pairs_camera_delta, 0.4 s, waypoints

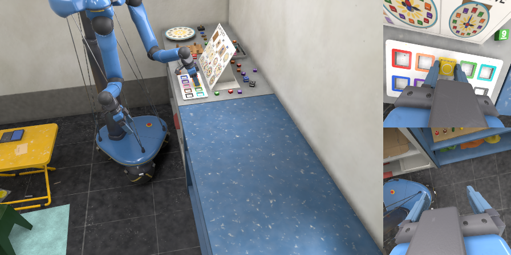R -343 -8 1785, 47 64 61, 14 62 -77, 94. L 33 -291 2044, 35 69 63, 16 62 -77, 39. Base. Camera 1884, -4 -77 -63

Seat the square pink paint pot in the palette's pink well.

R: position x=+0 y=+0 z=+0 | L: position x=-1 y=-14 z=-9 rotation rx=+0.1 ry=+0.8 rz=+0.7 grip=+8 | base forward=+0 left=+0 turn_left=+0.0
